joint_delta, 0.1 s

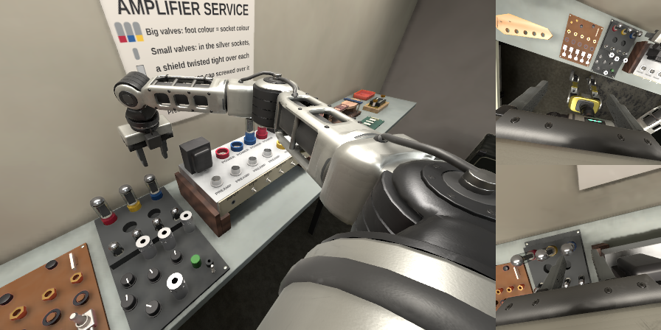R joints 90 34 -88 72 79 -81 44, 601 -217 173, 26 -3 -96, -10 -100 0, 48. L joints 165 9 -144 56 162 -115 26, 373 155 578, 0 0 -100, 0 -100 0, 110. Torso joints 485. Base. Head -48 38. Camera 98 -64 497, 53 -59 -61, -74 -67 0

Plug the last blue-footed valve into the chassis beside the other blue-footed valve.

R474466495492479521530500 L500500500501500501501500 B500500500
